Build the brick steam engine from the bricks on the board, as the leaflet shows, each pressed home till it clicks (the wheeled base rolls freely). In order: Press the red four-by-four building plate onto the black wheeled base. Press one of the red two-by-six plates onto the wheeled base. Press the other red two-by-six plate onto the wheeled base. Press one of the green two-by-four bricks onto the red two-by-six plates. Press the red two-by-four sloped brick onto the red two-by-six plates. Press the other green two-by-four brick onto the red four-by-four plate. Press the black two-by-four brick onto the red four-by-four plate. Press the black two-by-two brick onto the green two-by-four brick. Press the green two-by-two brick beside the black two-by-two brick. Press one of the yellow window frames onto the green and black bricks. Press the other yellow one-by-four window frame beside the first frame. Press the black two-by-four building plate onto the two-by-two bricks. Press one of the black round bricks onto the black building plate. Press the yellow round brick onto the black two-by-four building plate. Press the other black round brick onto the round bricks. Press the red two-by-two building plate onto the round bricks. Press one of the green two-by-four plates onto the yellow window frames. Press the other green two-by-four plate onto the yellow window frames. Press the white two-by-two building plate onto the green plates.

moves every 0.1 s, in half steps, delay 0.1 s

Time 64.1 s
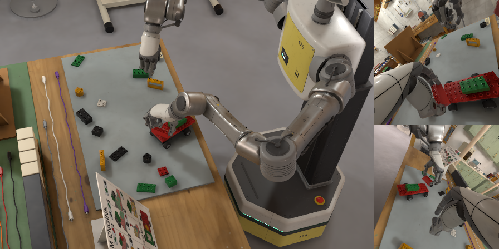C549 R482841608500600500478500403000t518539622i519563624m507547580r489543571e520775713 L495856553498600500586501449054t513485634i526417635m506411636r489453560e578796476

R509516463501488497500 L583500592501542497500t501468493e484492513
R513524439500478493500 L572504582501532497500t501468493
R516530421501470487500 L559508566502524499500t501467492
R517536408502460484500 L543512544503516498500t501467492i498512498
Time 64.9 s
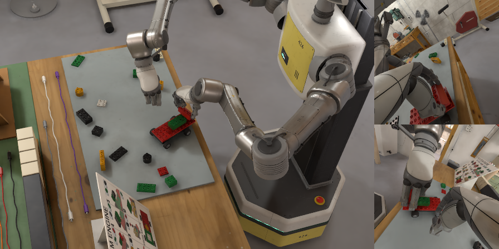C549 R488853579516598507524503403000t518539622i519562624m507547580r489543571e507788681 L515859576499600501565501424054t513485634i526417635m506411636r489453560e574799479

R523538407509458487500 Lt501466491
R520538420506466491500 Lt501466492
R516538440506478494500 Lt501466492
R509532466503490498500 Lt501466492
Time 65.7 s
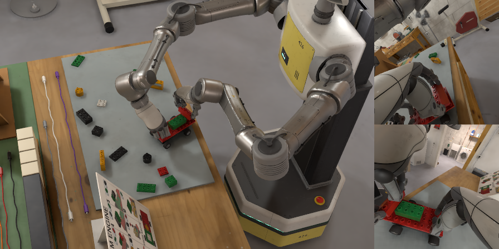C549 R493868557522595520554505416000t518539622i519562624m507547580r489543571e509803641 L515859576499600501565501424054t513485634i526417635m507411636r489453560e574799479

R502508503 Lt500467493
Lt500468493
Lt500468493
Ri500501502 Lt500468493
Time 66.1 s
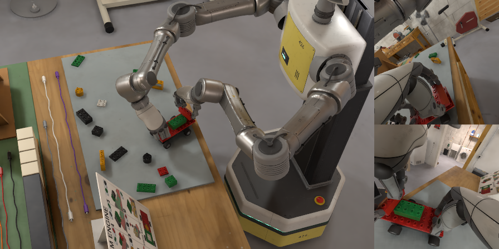C549 R493869557522596519554505416000t518540622i519561623m507547580r489543571e509804640 L515859576499600501565501424054t513485634i526418635m507411636r489453560e574799479

Rt500500501 Lt501467493
Ri499502502 Lt501467493
Lt501467493
Rt500499501i499503502 Lt501467492
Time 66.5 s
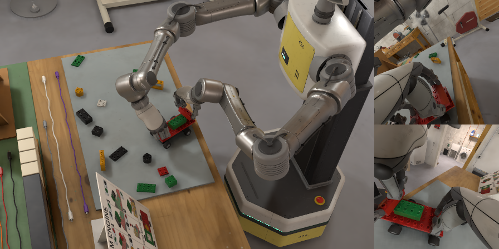C549 R493868557522596519554505416000t518540622i519561623m507547580r489543571e509804640 L515859576499600501565501424054t513485634i526418635m507412636r489453560e574799479

L499500503t501466492
Ri499503503 Lt501466492
Lt501464491i497513497m500523493
Rt500498501 Lt501464491
R500506504i499504503 Lt501464491m500524493
L501502502502502499500t501464491
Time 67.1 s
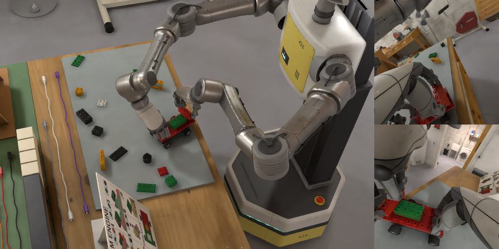C549 R493868557522596519554505416000t518540623i519561623m507547580r489543571e509804640 L515859576499600501565501424054t513485634i526418635m507412636r489453560e574799479

L502506499508504497500t501463491
Ri499505503 L501512497511504498500t501463491
Ri498505503 L500516500t501463491
L500516500t501464491
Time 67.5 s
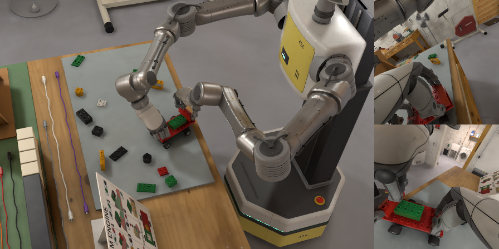C549 R493868557522596519554504416000t518540623i519561623m507547580r489543571e509804640 L515860576501600505564504423054t513485634i526418635m507412636r489453560e575800478

Rt499498500 L498510501t501464491
Ri498506503 L498506501t501464491
L500504500t501464491
L500504500t501464491
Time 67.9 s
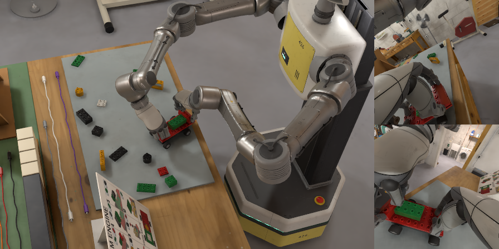C549 R493868557522596519554504416000t518539623i519561623m507547580r489543571e509804640 L515863576501600506563504423054t513485634i526418635m507412636r489453560e575802478

L500506500t501464491
Lt501464491
Rt500501500i498506503 Lt501464491
Lt501464491
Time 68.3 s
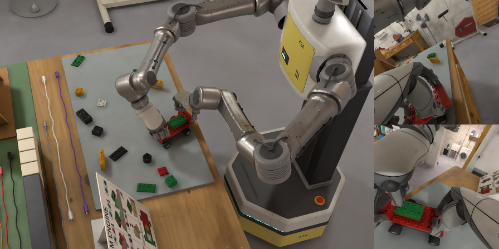C549 R493868557522596519554504416000t518538623i519562623m507547580r489543571e509804640 L515863576501600506563504423054t513485634i526417635m507412636r489453560e575803478

Lt501464491
Rt500501500 Lt501464491
L501502502t501464491
L501498502t501464491m500524492
L500496500t501464491
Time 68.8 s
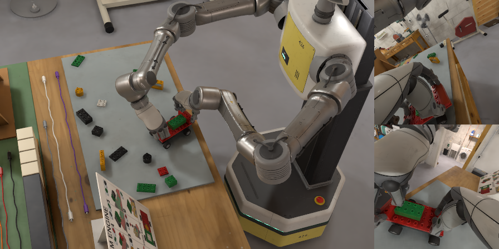C549 R493868557522596519554504416000t518539622i519562623m507547580r489543571e509804640 L515863576501600506564504423054t513485634i526417635m507412636r489453560e575803478

L498496501501500502500t501464491
Ri498506504 Lt501464491
Lt501464491i498513498
L500500500t501464491
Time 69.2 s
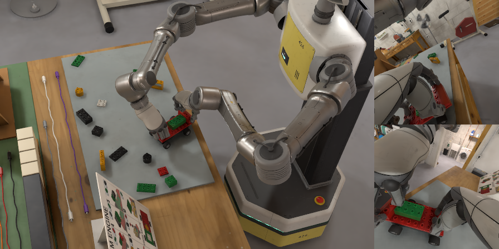C549 R493868557522596519554504416000t518539622i519562623m507547580r489543571e509804640 L515863576500600507564505423054t513485634i526418635m507412636r489453560e576803478

Ri498507504 L500502500t501464491
Lt501464491
L500504500t501464491
Lt501464491
Lt501464491
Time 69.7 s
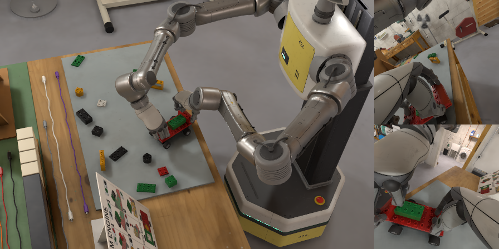C549 R493868557522596519554504416000t518539623i519562624m507547580r489543571e509804640 L515863576500600507564505423054t513485634i526417635m507412636r489453560e576803478

Lt501464491
Lt501464491
Lt501464491
L500502500t501464491
L500500500t501464491
L500498500t501464491
L501496502t501464491
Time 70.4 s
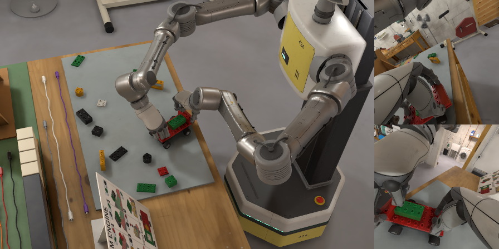C549 R493868557522596519554504416000t518539623i519562624m507547580r489543571e509804640 L515863576500600507564505423054t513485634i526417635m507411636r489453560e576803478

L501494502t501464491
Lt501464491
Ri498508504 Lt501464491
Lt501464491
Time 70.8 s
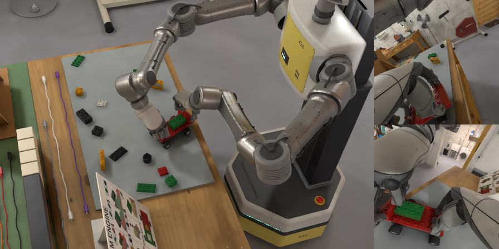C549 R493868557522596519554504416000t518539623i519562624m507547580r489543571e509804640 L515863576500600507564505423054t513485634i526418635m507412636r489453560e576803478

Lt501464491
L498498501t501464491
L497500499502500499500t501464491
Lt501464491m499524492
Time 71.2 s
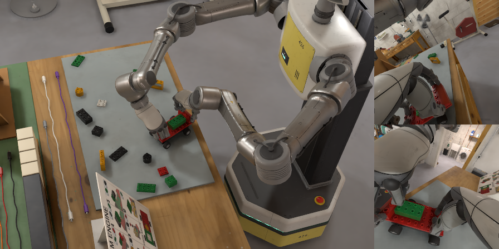C549 R493868557522596519554504416000t518539623i519562624m507547580r489543571e509804640 L515863576500600507564505423054t513485634i526418635m507412636r489453560e576803478

L498500501502500499500t501464491
L498500501t501464491
Lt501464491
L500500500t501464491
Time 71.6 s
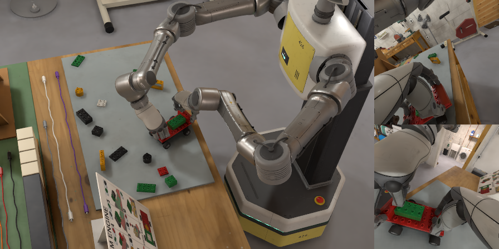C549 R493868557522596519554504416000t518539623i519562624m507547580r489543571e509804640 L514863576501600508564506423054t513485634i526418635m507412636r489453560e576803478

Lt501464491
L500502500t501464491
Lt501464491
L500504500t501464491
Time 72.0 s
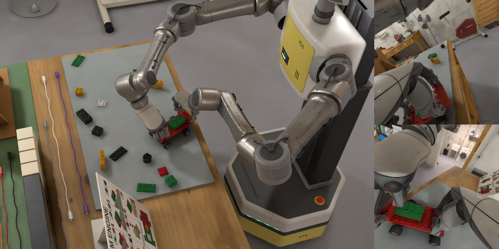C549 R493868557522596519554504416000t518539623i519562624m507547580r489543571e509804640 L514863575501600508564506423054t513485634i526417635m507412636r489453560e576803478

Lt501464491
Lt501464491
Lt501464491
Lt501464491
L501506502t501464491
L501514502t501464491
Ri498507503 L501522502t501464491
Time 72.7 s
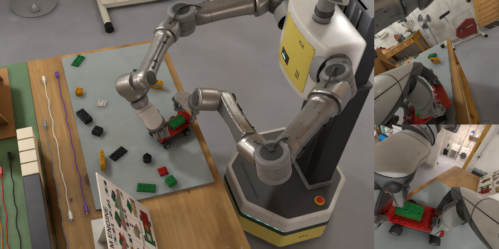C549 R493868557522596519554504416000t518539623i519562624m507547580r489543571e509804640 L514863576501600508564506423054t513485634i526418635m507412636r489453560e576803478

L500528500t501463491
L500530500t503463491i498515498m500521495
L500528500t503463491
L500528500t503463491
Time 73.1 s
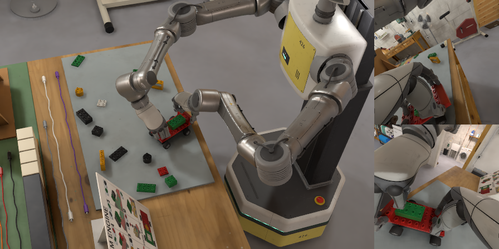C549 R493868557522596519554505416000t518539623i519562623m507547580r489543571e509804640 L514865576500600509564506423054t513485634i526418635m506412636r489453560e576805478

L500528500t503463491i498515497
Ri498507504 Lt503463491
Lt503463491
Lt503463491
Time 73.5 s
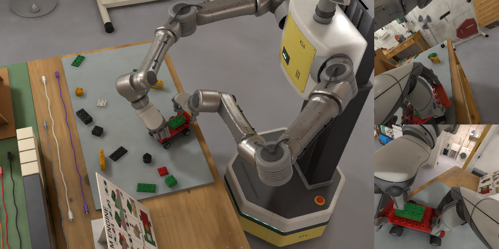C549 R493868557522596519554504416000t518539623i519562623m507547580r489543571e509804640 L514865576500600509564507424055t513485634i526418635m506412636r489453560e576805478

L503524501t503463491
L503516501t503463491
Ri498506504 L503508501t503463491
L501504502t503463491m500522494
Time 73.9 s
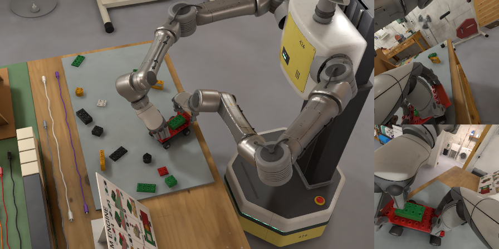C549 R493868557522596519554504416000t518539623i519563624m507547580r489543571e509804640 L514864575501600509564506424055t513485634i526417635m506412636r489453560e576805478

L501500502t503463491
Lt503463491
Lt503463491
Lt503463491
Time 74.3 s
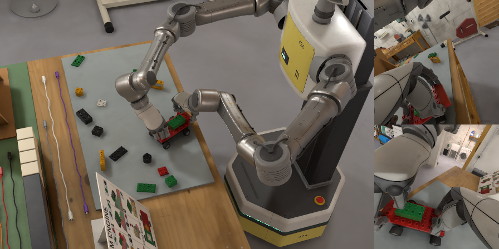C549 R493868557522596519554504416000t518539623i519563624m507547580r489543571e509804640 L514864575501600508564506424055t513485634i526417635m506412636r489453560e576804478

Lt503463491
Lt503463491
Ri498505504 Lt503463491
Lt502470494i499512498m500518496
